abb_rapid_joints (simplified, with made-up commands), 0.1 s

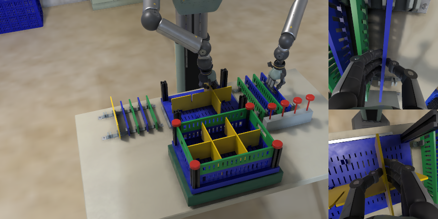R joints 86 12 -115 85 -58 19 71, 437 4 125, -33 18 -93, -3 98 20, 0, tips 0 -8 142, 23 7 147, 0 8 147, -23 9 147. L joints 82 60 -121 99 -53 -9 45, 443 383 60, 0 0 -100, -15 99 0, 2, tips 0 12 144, 23 -8 146, 0 -8 146, -23 -8 146. Torso joints 871. Base. Camera 1978 -348 1314, -76 5 -65, 11 99 -6
T_ROB_R: MoveAbsJ [85.5,12.3,-115.1,85.4,-58.5,18.8,70.8], v10, fine, tool0;
T_ROB_R: g_MoveTo 0.0;
T_ROB_R: Set_thumb [0.0,-7.8,142.2];
T_ROB_R: Set_index [23.0,6.8,147.1];
T_ROB_R: Set_middle [0.0,8.1,146.7];
T_ROB_R: Set_ring [-23.0,9.4,146.5];
T_ROB_L: MoveAbsJ [82.2,60.0,-120.9,98.6,-52.8,-9.3,45.2], v10, fine, tool0;
T_ROB_L: g_MoveTo 1.8;
T_ROB_L: Set_thumb [0.0,11.6,144.4];
T_ROB_L: Set_index [23.0,-8.0,146.0];
T_ROB_L: Set_middle [0.0,-7.9,145.5];
T_ROB_L: Set_ring [-23.0,-7.9,146.0];
Set_torso [871.0];
Set_base [0.0,0.0,0.0];

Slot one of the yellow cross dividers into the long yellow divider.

T_ROB_R: MoveAbsJ [85.0,12.1,-115.3,84.9,-58.2,18.5,70.5], v30, fine, tool0;
T_ROB_R: Set_thumb [0.0,17.0,127.3];
T_ROB_R: Set_index [23.0,-11.0,138.2];
T_ROB_R: Set_middle [0.0,-8.5,139.0];
T_ROB_R: Set_ring [-23.0,-8.5,137.5];
T_ROB_L: g_MoveTo 0.0;
T_ROB_L: Set_thumb [0.0,-14.7,129.7];
T_ROB_L: Set_index [23.0,7.5,138.7];
T_ROB_L: Set_middle [0.0,9.9,136.6];
T_ROB_L: Set_ring [-23.0,7.7,138.7];
Set_base [-0.1,0.0,0.0];
